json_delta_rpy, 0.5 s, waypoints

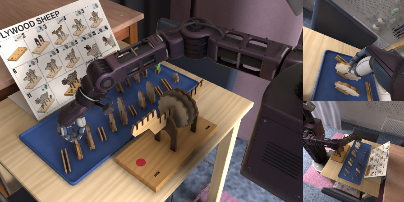R 532 193 86, 0 0 -100, 47 88 0, 3, tips 13 32 104, 18 48 103, 4 48 102, -8 34 55, -18 33 50. Base. Camera -8 492 712, 50 -57 -65, -75 -66 0

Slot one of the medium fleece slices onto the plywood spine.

{"arm": {"position": {"x": -0.1, "y": 0.0, "z": 17.0}, "grip": 0.00, "thumb": {"thumb_x": 0.0, "thumb_y": 9.1, "thumb_z": -3.0}, "index": {"index_x": -0.8, "index_y": -4.8, "index_z": -1.9}, "middle": {"middle_x": 0.0, "middle_y": -3.8, "middle_z": -1.9}, "ring": {"ring_x": 0.0, "ring_y": 0.3, "ring_z": 0.2}, "little": {"little_x": 0.1, "little_y": 0.2, "little_z": 0.3}}}
